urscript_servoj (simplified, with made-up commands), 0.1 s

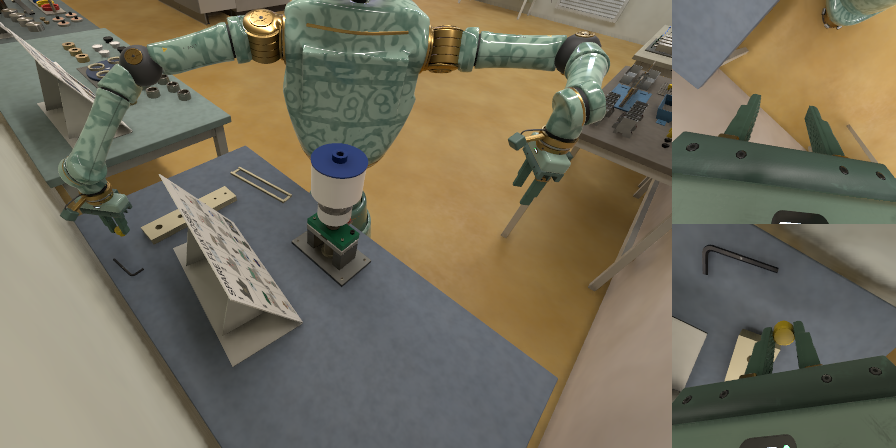R joints 74 73 -110 57 126 -62 2, 373 -643 68, 0 0 -100, -12 -99 0, 25. L joints 125 71 -118 106 -114 105 81, 431 395 326, 0 0 -100, -99 14 0, 56. Torso joints 365. Base. Camera 1004 -83 792, -69 6 -73, 1 100 7
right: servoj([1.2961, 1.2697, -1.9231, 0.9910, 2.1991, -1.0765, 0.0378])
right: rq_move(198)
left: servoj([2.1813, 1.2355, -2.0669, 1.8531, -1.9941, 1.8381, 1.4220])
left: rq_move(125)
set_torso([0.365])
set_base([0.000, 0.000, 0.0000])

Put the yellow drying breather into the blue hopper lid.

right: servoj([1.4657, 1.3691, -1.8845, 1.1686, 2.1048, -1.2751, 0.2357])
right: rq_move(254)
left: servoj([2.1804, 1.2345, -2.0669, 1.8516, -1.9935, 1.8371, 1.4218])
